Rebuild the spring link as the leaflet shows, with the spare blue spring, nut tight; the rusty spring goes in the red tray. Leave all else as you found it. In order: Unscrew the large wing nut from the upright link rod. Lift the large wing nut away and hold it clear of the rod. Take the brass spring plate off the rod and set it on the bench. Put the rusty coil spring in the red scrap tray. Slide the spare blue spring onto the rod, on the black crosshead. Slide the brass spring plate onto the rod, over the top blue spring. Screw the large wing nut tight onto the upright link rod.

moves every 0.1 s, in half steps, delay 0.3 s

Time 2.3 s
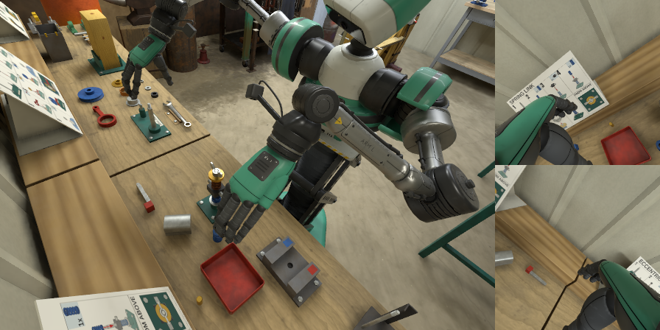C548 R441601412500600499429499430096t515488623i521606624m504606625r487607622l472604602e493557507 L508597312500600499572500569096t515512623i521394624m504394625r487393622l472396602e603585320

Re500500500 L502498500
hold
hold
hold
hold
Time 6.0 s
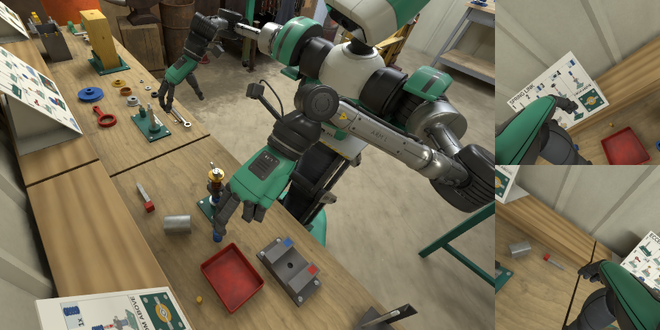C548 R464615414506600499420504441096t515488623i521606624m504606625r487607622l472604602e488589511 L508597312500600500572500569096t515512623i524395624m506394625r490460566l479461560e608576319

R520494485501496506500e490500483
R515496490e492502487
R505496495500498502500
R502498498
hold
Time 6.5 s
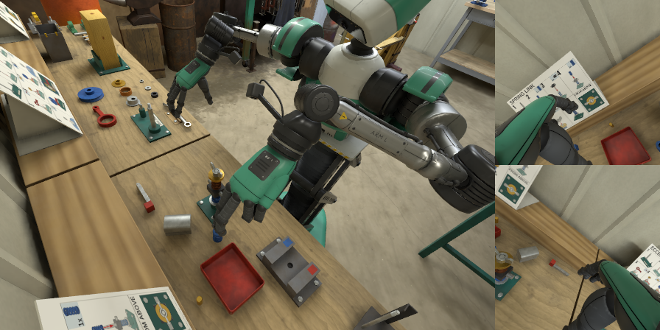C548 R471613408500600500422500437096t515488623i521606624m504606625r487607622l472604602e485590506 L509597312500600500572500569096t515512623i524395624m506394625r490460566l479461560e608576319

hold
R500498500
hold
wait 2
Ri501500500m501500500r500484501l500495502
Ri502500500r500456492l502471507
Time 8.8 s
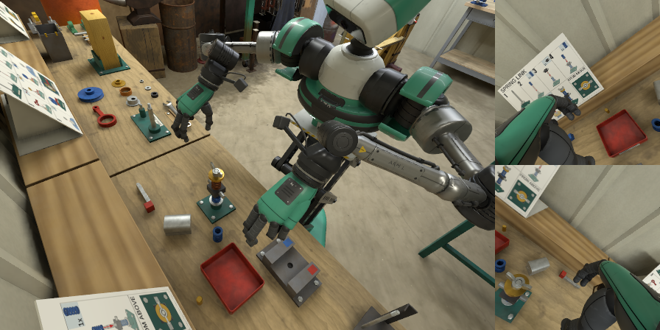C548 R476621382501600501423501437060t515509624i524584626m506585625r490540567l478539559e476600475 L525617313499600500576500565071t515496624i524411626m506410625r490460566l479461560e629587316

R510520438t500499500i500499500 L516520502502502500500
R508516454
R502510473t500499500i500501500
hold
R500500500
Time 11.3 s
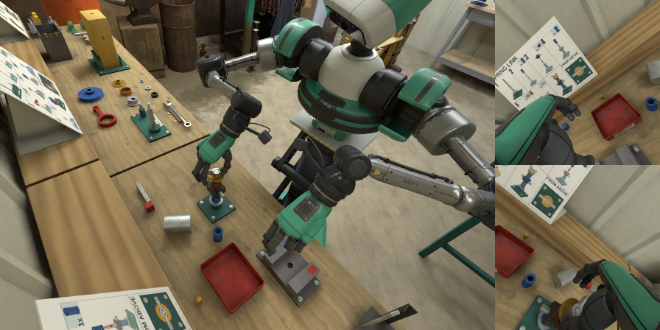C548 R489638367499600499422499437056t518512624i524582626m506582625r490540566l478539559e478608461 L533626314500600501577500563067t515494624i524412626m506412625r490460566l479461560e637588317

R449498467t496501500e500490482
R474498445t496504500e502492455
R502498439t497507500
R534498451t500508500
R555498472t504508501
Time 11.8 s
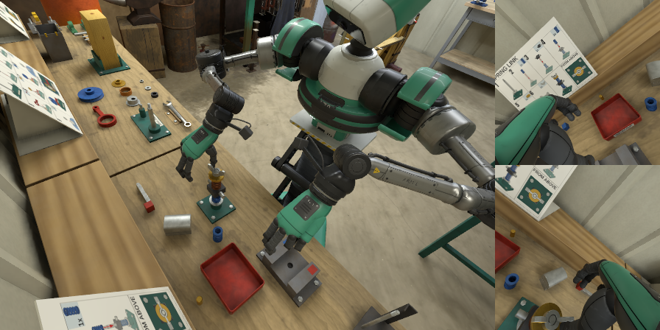C548 R478638364500600500422500437063t513504624i524582626m506582625r490540566l478539559e478607461 L533626314500600500577500563067t515494624i524412626m506412625r490460566l479461560e637588317

R563498503t506506501
R557500530t508502501
R531500552t507498500
R503500562t505495500
R469498553t502494500
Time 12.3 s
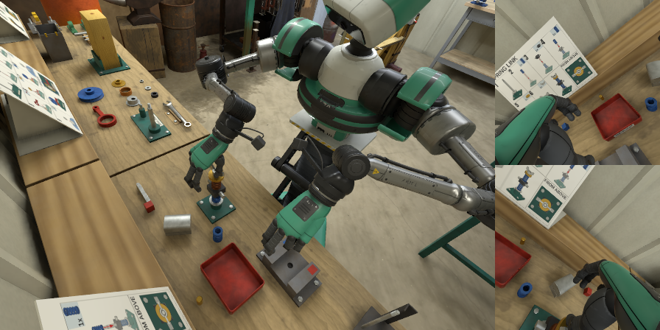C548 R490638361499600499422499437050t515518625i524582626m506582625r490540566l478539559e479608455 L533626314500600501577500563067t515494624i524412626m506412625r490460566l479461560e637588317

R446500532t499494500
R439500498t496495500e494486517
R446500471t494498500
R471498448t494502500
R497498438t495505500
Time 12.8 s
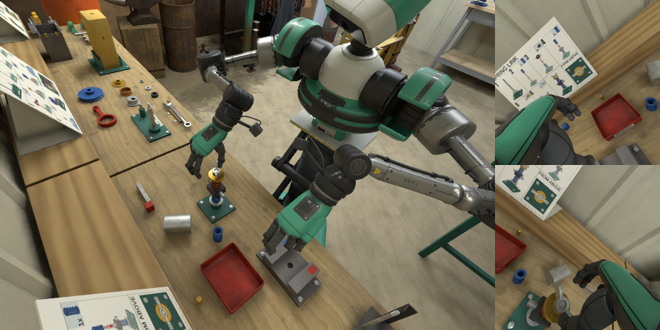C548 R481638368500600500422499437061t519506624i524582626m506582625r490540566l478539559e478607466 L533626314500600500577500563067t515494624i524412626m506412625r490460566l479461560e637588317

R529498448t499507500
R552498469t503507500
R563498499t505506500
R558498526t507503500
R535500550t507499501
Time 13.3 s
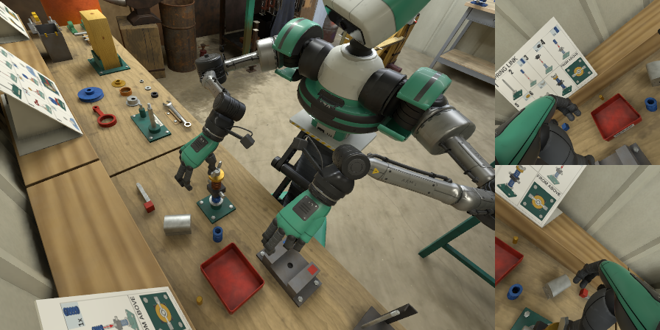C548 R483637357500600500422500437056t509511624i524582626m506582625r490540566l478539559e479607454 L532626314500600500577500563067t515494624i524412626m506412625r490460566l479461560e637588317

R509500561t506496501
R473500554t502494501e490490562
R448500535t499494500e493486551
R440500504t496495500e495488523
R444500475t494498500
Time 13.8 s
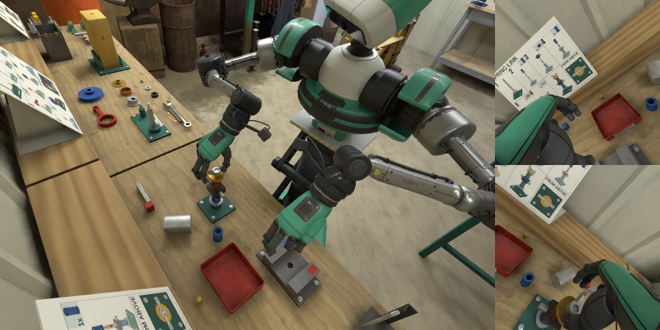C548 R488637368499600499422499437053t520515625i524582626m506582625r490540566l478539559e478608462 L533626314500600501577500563067t515494624i524412626m506412625r490460566l479461560e637588317

R465498450t494502500
R491498439t495505500
R525498450t498507500
R546498467t502507500
R538498485t504506500
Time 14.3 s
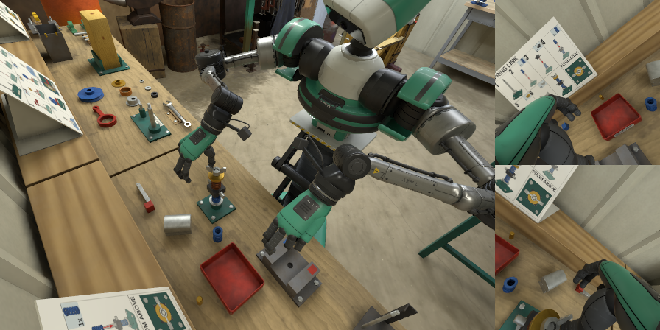C548 R478637361500600500422500437062t512506624i524582626m506582625r490540566l478539559e478607459 L533626314500600500577500563067t515494624i524412626m506412625r490460566l479461560e637588317

R521500493t507503500
Rt507500500
Rt507498500
Rt506497500
R506500503t504496500
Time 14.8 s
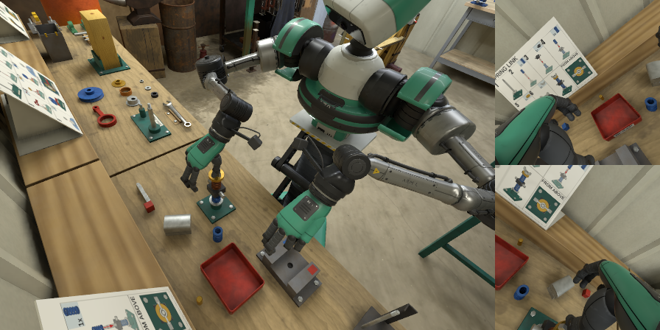C548 R484637357499600500422499437052t512516624i524582626m506582625r490540566l478539559e479608453 L533626314500600500577500563067t515494624i524412626m506412625r490460566l479461560e637588317

R526500513t503495501
R542498526t502495501
R535498546t501494501
R510500559t500494500
R475500556t498495500e490490560
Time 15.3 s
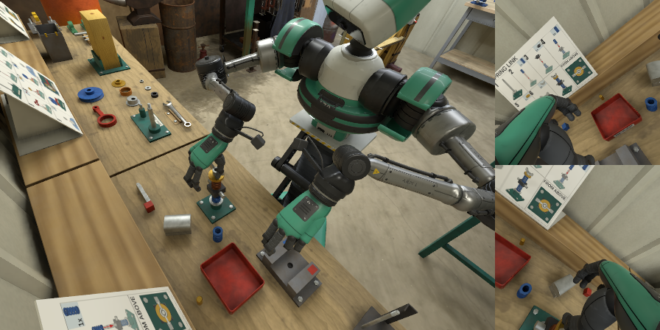C548 R489637359500600499422499437053t518514624i524582626m506582625r490540566l478539559e479608454 L533626314500600501577500563067t515494624i524412626m506412625r490460566l479461560e637588317

R451498539t497496500e491486554
R440498506t495498500e495488525
R442500478t495500499
R463498453t495503499
R490498439t496506499
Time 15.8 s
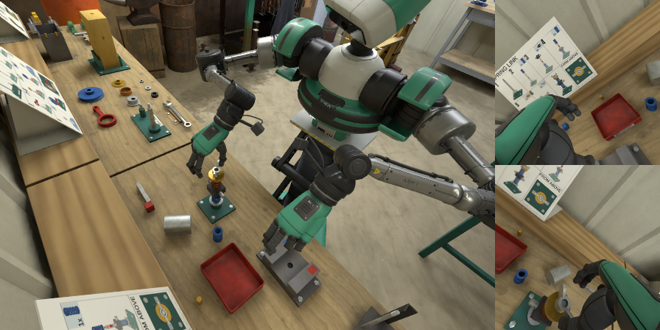C548 R483637369499600499422499437062t519506625i524582626m506582625r490540566l478539559e478607466 L533626314500600500577500563067t515494624i524412626m506412625r490460566l479461560e637588317

R521498445t498508500
R547498459t502509500
R561498490t505507501
R561498518t508505501
R541500545t508500501
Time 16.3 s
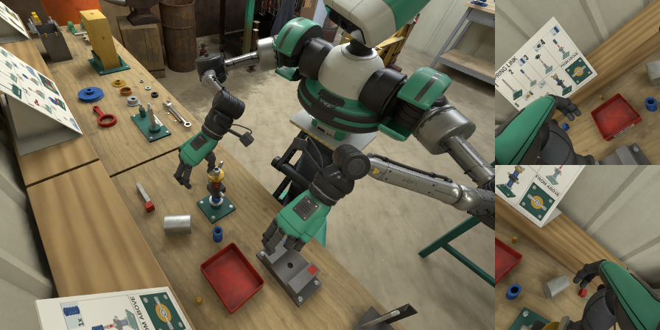C548 R482636358500600500422500437057t508510623i524582626m506582625r490540566l478539559e479607454 L532626314500600500577500563067t515494624i524412626m506412625r490460566l479461560e637588317

R514500559t503498501e491496550
R485500555t500497500
R467500537t499497500
R464500517
R470500502
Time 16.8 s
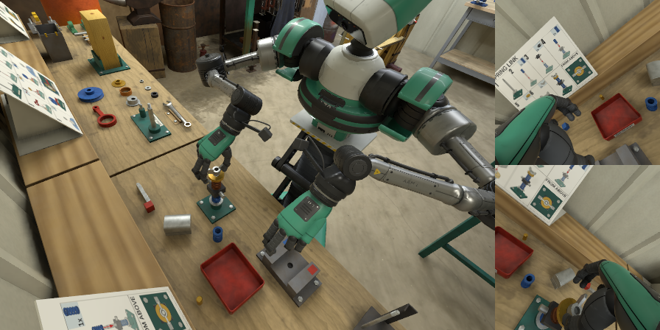C548 R489636367499600499422499437054t516513625i524582626m506582625r490540566l478539559e478607461 L533626314500600501577500563067t515494624i524412626m506412625r490460566l479461560e637588317

R482500499
hold
hold
hold
R522502499500500498500t500505500i500495500m500495500
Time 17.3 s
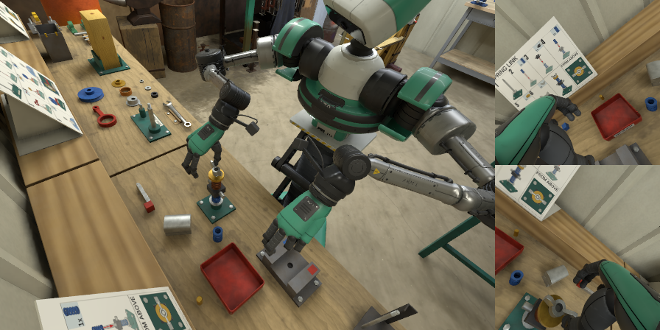C548 R483636369499600500422499437056t515511624i524582626m506582625r490540566l478539559e478607465 L533626314500600501577500563067t515494624i524412626m506412625r490460566l479461560e637588317

R540506498
R542506498502498500500t500505500i500495500m500495500
R532506498t500504500i500495500m500495500
Rt500504500i500494500m500495500
R506502499t500504500i500494500m500495500
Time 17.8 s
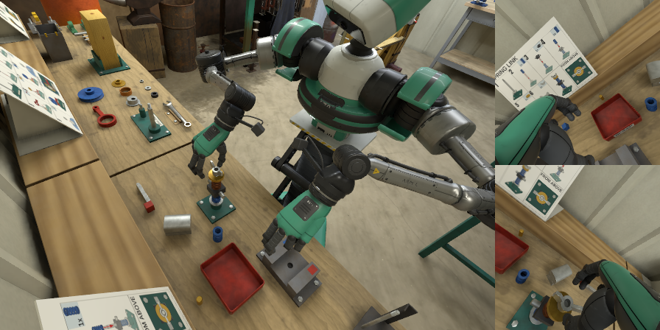C548 R489637369500600500423500437046t515516624i524577626m506577625r490540566l478539559e478608463 L533626314500600501577500563067t515494624i524412626m506412625r490460566l479461560e637588317

Rt499504500i500494500m500495500
Rt499504500i500494500m500495500
Rt500504500i500494500m500495500
Rt500504500i500494500m500495500
Rt500505500i500494500m500495500
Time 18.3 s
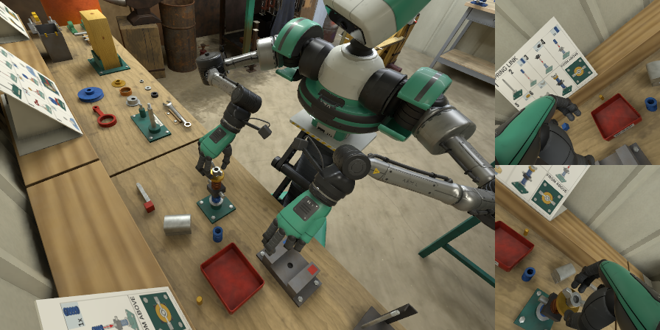C548 R491638369500600500423500437033t515521624i524569626m506570625r490540566l478539559e478609462 L533626314500600500577500563067t515494624i524412626m506412625r490460566l479461560e637588317

Rt500505500i500494500m500495500
Rt500505500i500494500m500495500
Rt500505500i500493500m500495500
Rt500500499i500499500m500495500
Rt500506498i499496498m500498498
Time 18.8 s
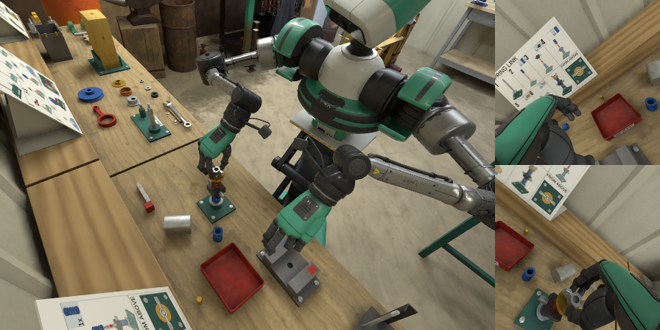C548 R491638369500600500423500437020t515527625i524561626m506562626r490540566l478539559e478609462 L533626314500600501577500563067t515494624i524412626m506412625r490460566l479461560e637588317

Rt501514496i498493497m500495497r500500498l501501498
R500496502t502520494i498490496m500493496r500500497
R500492502t501516496i498492497m500494497l501501497 L500500500498500500500
R500490500t501514496r500500497
R500492500r500500497l500500498
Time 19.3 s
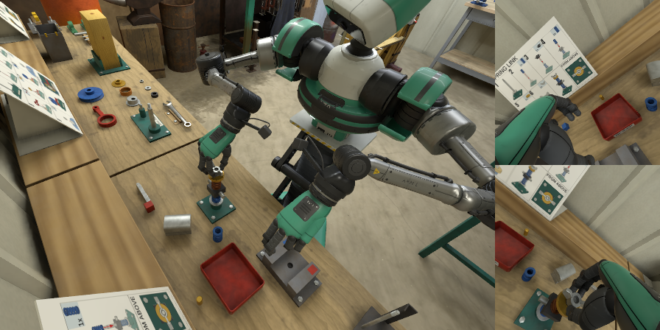C548 R491638369500600500423500437017t515529624i524559626m506561625r490540564l479539558e478609462 L533626314500600501577500563067t515494624i524412626m506412625r490460566l479461560e637588317

R500492500l500500498 L500498502
R500490502m500494498r500500497l500500498
R499480504
R493474509r500501497l500501498 L498500502
R478474527 L488500518
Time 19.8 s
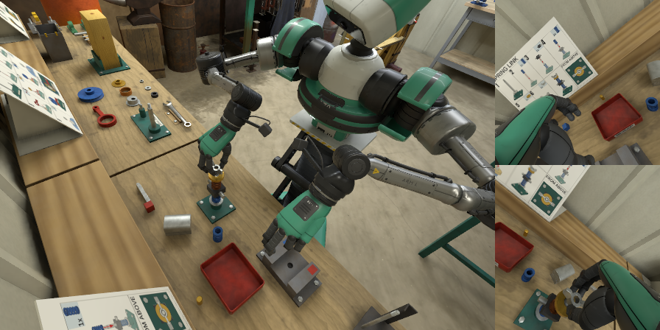C548 R491636369500600500423500437017t515529624i524559626m506561625r491540560l479540554e478608462 L533626314500600500577500563067t515494624i524412626m506412625r490460566l479461560e637588317

R462476548t502515496i499491497m500493497l500501498e492480558 L475500536
R445482568t502517495i499490497m500492497r499501498e496476585 L458500558
R435484582t502519494m499491496l500501499e502474605 L445502572
R430488591500500498500t502520494i497489496m499491496r499501499l500501499 L439502581
R430490591r500502499 L439508585
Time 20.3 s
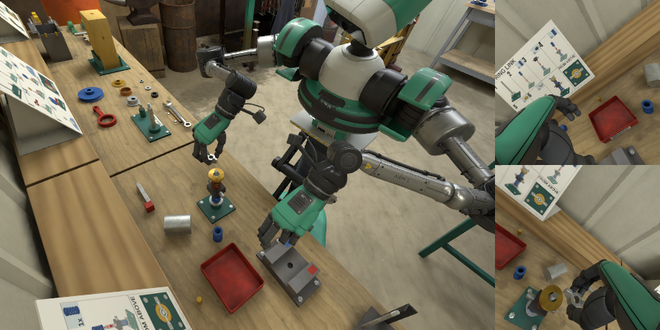C548 R484630377500600500423500437016t515529624i524559626m506561625r490541557l478541552e477604472 L528626320500600500577500563067t515494624i524412626m506412625r490460566l479461560e630588316

R430490591 L439512585e409500513
R430490591 L437518585e408500519
R429490589 L437516585e409502525
R431490584 L437516585e410506533
R438490575 L439510583e412504538
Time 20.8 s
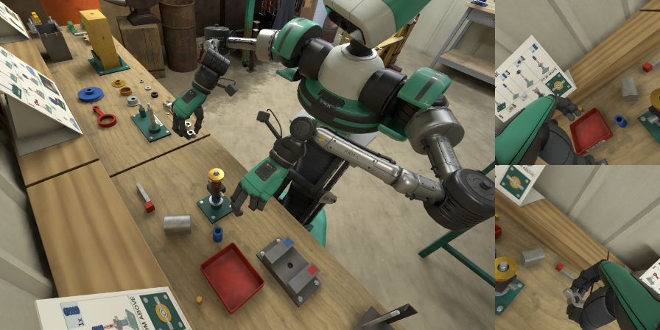C548 R465627400500600500423500436016t515529624i524559626m506561625r490543556l478542551e483595501 L512629342500600500577500563067t515494624i524412626m506412625r490460566l479461560e608589318

R449492566 L443506581e419500542
R462494550 L449504570e431500540
R473492536 L456502559e443500538
R486496518 L466500545e456500532
L475500536e469500524
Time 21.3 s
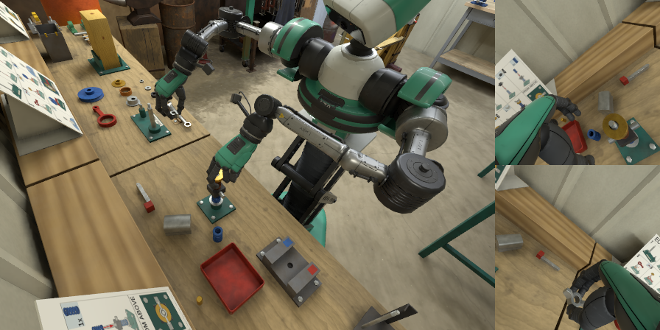C548 R449625419501600500423500436016t515529624i524559626m506561625r490543556l478542551e492586516 L495632364500600499577500563067t515494624i524412626m506412625r490460566l479461560e586589328

R502500500 L487500520
hold
hold
hold
hold
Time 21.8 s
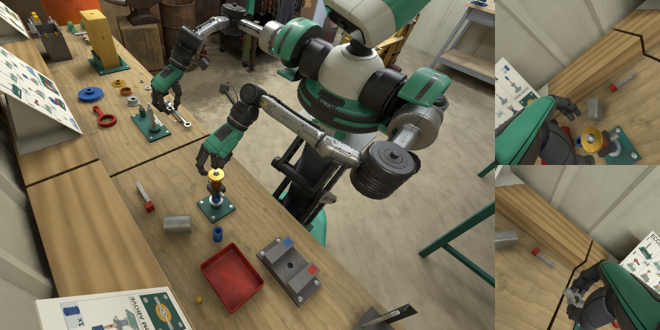C548 R448625421500600500423500436016t515529624i524559626m506561625r490543556l478542551e494585517 L490632370500600499577500563067t515494624i524412626m506412625r490460566l479461560e578589333

L502514498t500497500i500502500m500503500
L502530498502500500500t500495500i500504500m500505500
L502542498t500495500i500504500
L502542498t500495500i500505500m500505500
L502536498t500495500i500505500m501505500
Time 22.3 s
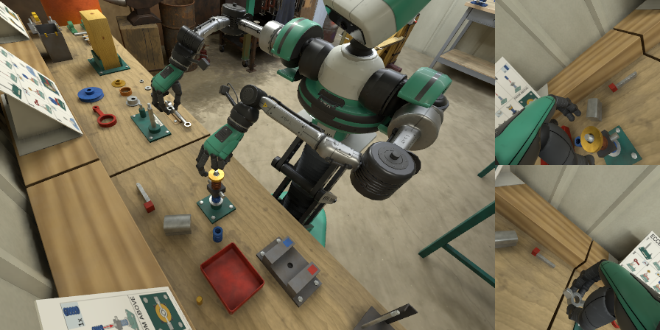C548 R448625421500600500423500437016t515529624i524559626m506561625r490543556l478542551e494585517 L491635370500600500577500563063t515492624i524414626m506415625r490460566l479461560e579591333

L502522500i500505500m501505500
L502512500t500496500i500505500m500505500
Lt500496500i500505500m500505500
L500500500t500496500i500505500m500505500
Lt500501500i500505500m500505500
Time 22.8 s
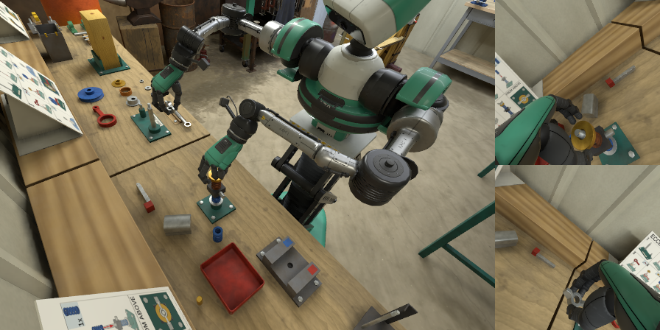C548 R448625421500600500423500437016t515529624i524559626m506561625r490543556l478542551e494585517 L491642369500600500577500563049t515486624i524421626m507422625r490460566l479461560e579595333

Li500502500m500501500
Lt500494499i500502499m500502499l500500499
Lt500487498i499504499m500504498r500500497l500500497
L500496502t501483498i499506499m500506498
L500480500t501485498r500500497
L500462500t501485498i499508499m500508498r500500497l501499497
L502450500e501472496
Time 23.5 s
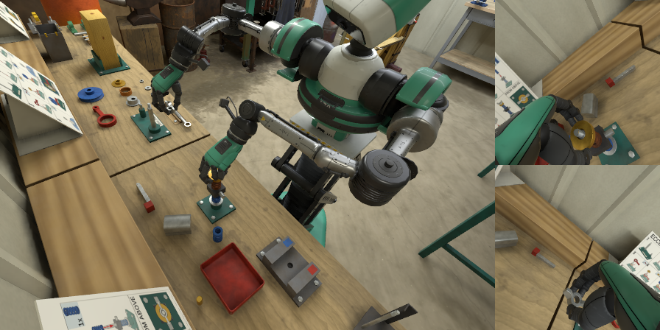C548 R448625421500600500423500437016t515529624i524559626m506561625r490543556l478542551e494585517 L491643369500600500577500563043t515483624i524425625m506426625r490460564l479461558e579595333

L508450497r500500497
L523464489r500499497l500500498
L540488484
L559516476r500499497l500500498
L573536470500500500500
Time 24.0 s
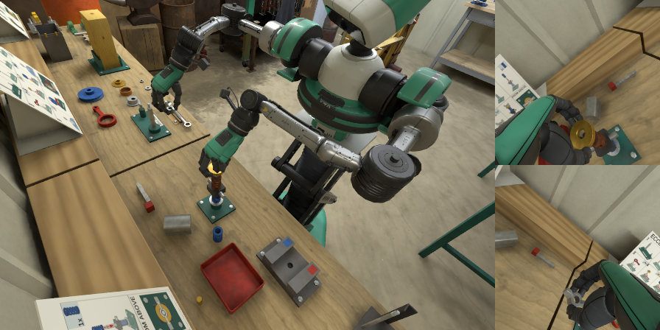C548 R448625421500600500423500437016t515529624i524559626m506561625r490543556l478542551e494585517 L492633369500600500577500563042t515483624i524426625m507427625r490460560l479460555e581590332

L578556467e573522460
L576568467r500499499l500499499e574524466
L569580472e569530474
L561586475e564534481
L554594478r499498499l500499499e555536488
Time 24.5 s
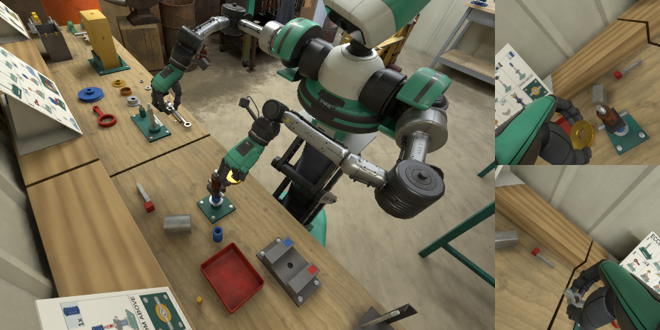C548 R448625421500600500423500436016t515529624i524559626m506561625r490543556l478542551e494585517 L508641362499600500577500563042t515483624i524426625m507427625r490459557l479460552e597595322

L544598482e546538494
L533598487e533540502
L523592491e521538505
L515580494e511532507
L510568499e503528508
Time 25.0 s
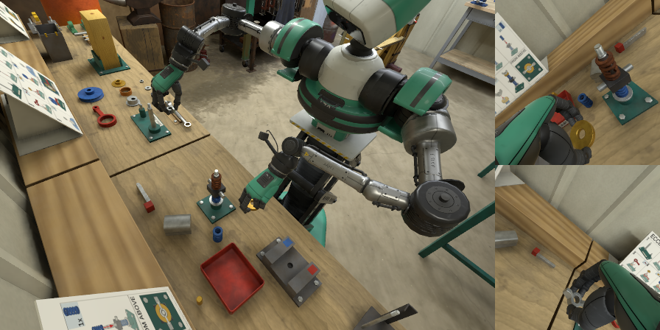C548 R448625421500600500423500437016t515529624i524559626m506561625r490543556l478542551e494585518 L522665356500600500577500563042t515483624i524426625m507427625r490457556l478458551e610604320

L504550499
L500534500
L500518500
hold
hold
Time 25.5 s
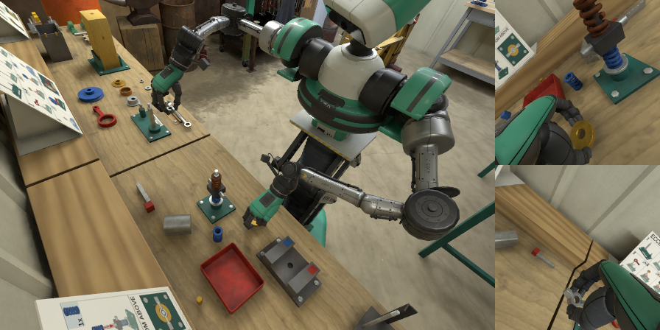C548 R448625421500600500423500437016t515529624i524559626m506561625r490543556l478542551e494585517 L525683355500600500577500563042t515483624i524426625m507427625r490457556l478458551e611611322

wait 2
Lt501489498i500506499m499505499
L500500500t500496500i500502500m500502500
Lt500501500i500499500m500499500
L500498500t500501500
L502482500t500501500i500498500m500498500
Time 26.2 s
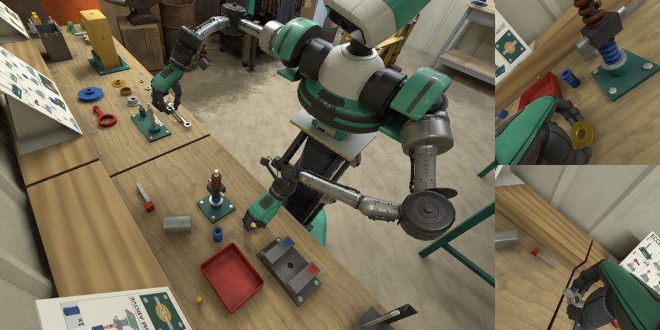C548 R448625421500600500423500437016t515529624i524559626m506561625r490543556l478542551e494585517 L525685355500600500577500563043t515484624i524425626m506426625r490457556l478458551e611612322

L500462500t500502500i500497500m500497500
L492436503t500505500i500494500m500493500r500501501l500501501
L485416508t500504500r500501502e485464492
L473402512i500496500r500502506l501502505e473456494
L462398515r500501504l501501503e462458499
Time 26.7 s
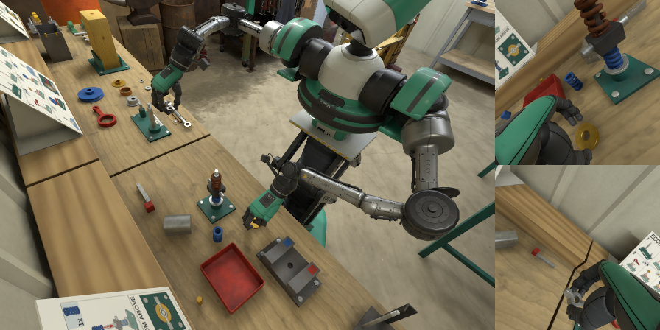C548 R448625421500600500423500437016t515529624i524559626m506561625r490543556l478542551e494585517 L524678355500600500577500563050t515487624i524422626m506422625r490457556l478458551e611609321

L450400521m500499500r501503504l501501506e448462507
L445404524r500501505e441462512
L437408527l501501504e434462519
L433412527l500500502e433464525
L427420530e430466532
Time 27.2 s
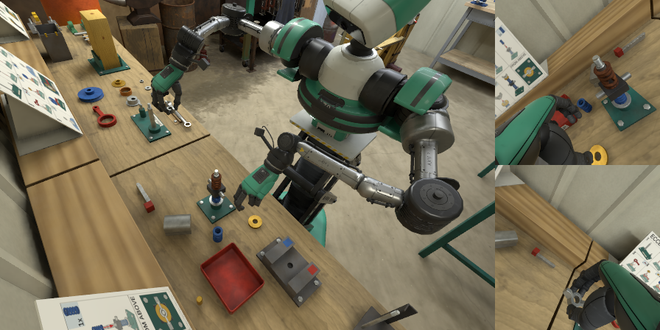C548 R448625421500600500423500437016t515529624i524559626m506561625r490543556l478542551e493585517 L514652360500600500577500563056t515489624i524418626m506418625r490461563l478461557e601599321

L428428532
L435448529r500500501
L445468524
L464500515
L481526509
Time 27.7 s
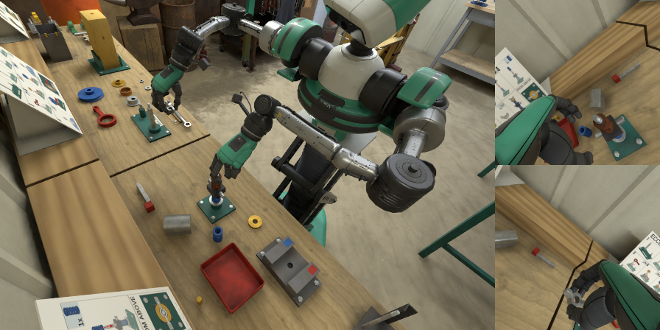C548 R448625421500600500423500437016t515529624i524559626m506561625r490543556l478542551e493585517 L496633367501600500577499563057t515489624i524418626m506418625r490460566l478461559e583591330

L492552503
L498562500e500524502
L502560498e504522499
L502544500e504518499
L500524500
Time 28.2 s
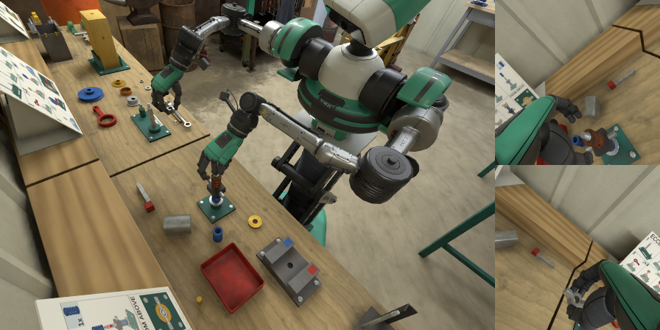C548 R448625421500600500423500437016t515529624i524559626m506561625r490543556l478542551e494585517 L491642370500600500577500563057t515489624i524418626m506418625r490460566l478461560e579594333

hold
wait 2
Lt500495500i500505500m500505500
hold
Lt500495500i500505500m500505500
Lt500496500i500505500m500505500
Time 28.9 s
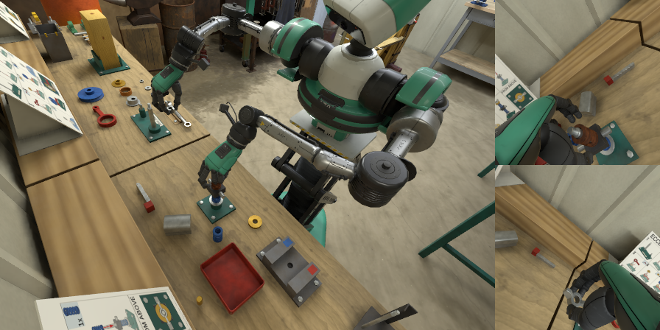C548 R448625421500600500423500437016t515529624i524559626m506561625r490543556l478542551e494585517 L491647369500600500577500563057t515489624i524418626m506418625r490460566l478461560e579596333

Lt500496500i500505500m500505500
Lt500496500i500506500m500505500
Lt500496500i500506500m500505500
Lt500496500i500506500m500505500
Lt500496500i500506500m500505500
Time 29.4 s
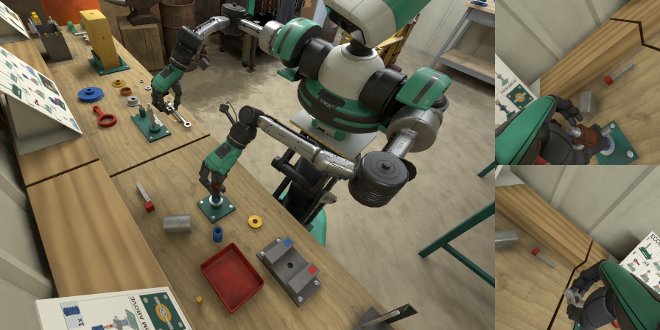C548 R448625421500600500423500437016t515529624i524559626m506561625r490543556l478542551e494585517 L491647369500600500577500563041t515482624i524426626m506426625r490460566l478461560e579596333

Lt500495500i500506500m500505500
Lt500495500i500506500m500505500
Lt500499500i500501500m500505500
Lm500505500
Lt501491498i499506498m500503498r500500499
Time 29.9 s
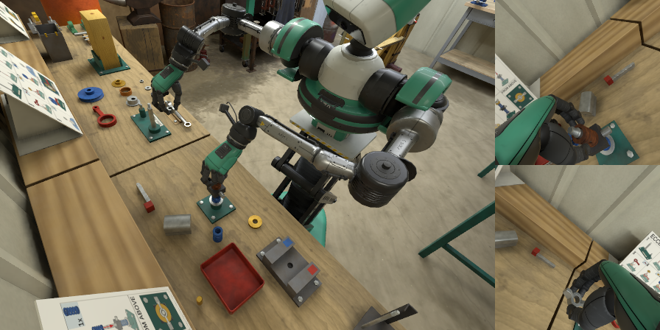C548 R448625421500600500423500437016t515529624i524559626m506561625r490543556l478542551e494585517 L491647369500600500577500563028t515477625i524434626m506434625r490460566l478461560e579596333

Lt501483496i498510497m500505497r500500497l501500498
Lt501483496
L502488500r500500497l501499497
L502470500r500500497
L500444500t502483496m499506498l501500498
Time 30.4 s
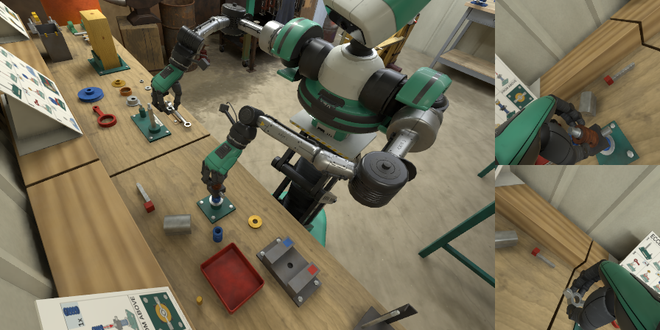C548 R448625421500600500423500437016t515529624i524559626m506561625r490543556l478542551e494585517 L491647369500600500577500563025t515476624i524436626m506436625r490460564l479461558e579596333

L500420500t502482495i499510497m499507497r500500497l500500498
L500412500t502481495i499511497l500500498e498458498
L500420500t502479494i498512497m500508497r500499497l500500498e496458501
L503444490r500499497l500499498
L508476473i498512496l500499498
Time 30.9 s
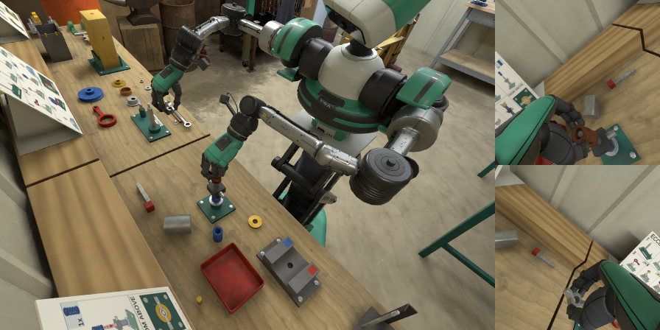C548 R448625421500600500423500437016t515529624i524559626m506561625r490543556l478542551e494585517 L491635369500600500577500563024t515475624i524436626m506436625r490460560l479460555e579590333

L515504447r500499498l500499498
L520528429
L524542414
L526552408r500498499
L526558408e560522469
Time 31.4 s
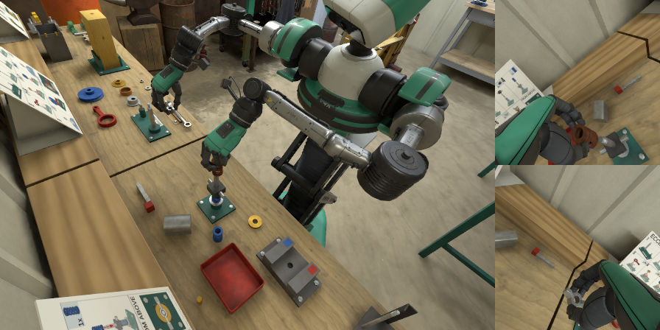C548 R448625421500600500423500437016t515529624i524559626m506561625r490543556l478542551e494585517 L493628360500600500577500563024t515475624i525436626m506436625r490459557l478459552e585589328

L526562410e559520474
L524564410e554524480
L524568412e550526485
L524570414e545524488
L525574418e539526491
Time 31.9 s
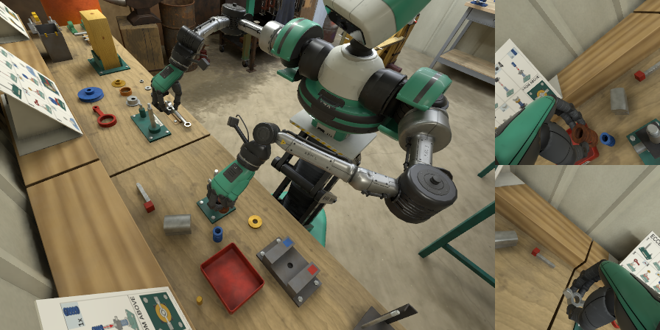C548 R448625421500600500423500437016t515529624i524559626m506561625r490543556l478542551e494585517 L500643336500600501577500563024t514475624i525436626m506436625r490457556l478459551e600595321

L522576422e532528496
L518576429e524526499
L516574443e516524502
L513568460
L507554477
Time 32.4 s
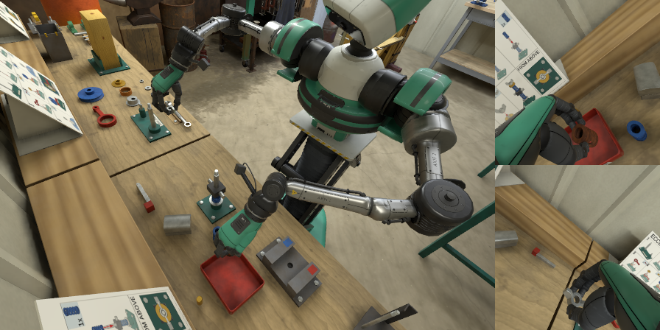C548 R448625421500600500423500437016t515529624i524559626m506561625r490543556l478542551e494585517 L505660317500600501577499563024t514475624i525436626m506436625r490457556l478459551e609602320

L503542492
L500526500
hold
hold
L502502500
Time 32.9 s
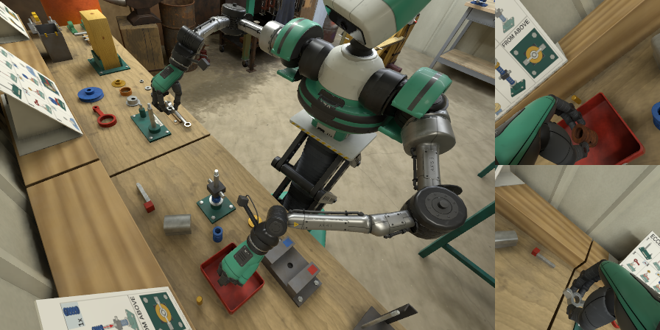C548 R448625421500600500423500437016t515529624i524559626m506561625r490543556l478542551e494585517 L507676310500600501577499563024t514475624i525436626m506436625r490457556l478459551e610607321

Lt504480494
Lt502490498i499506499m500504499
L502504500t499500500i500501500m500500501
Lt500501500i500499500m500499500
Lt500501500i500498500m500498500
L500496500t500502499m500498499
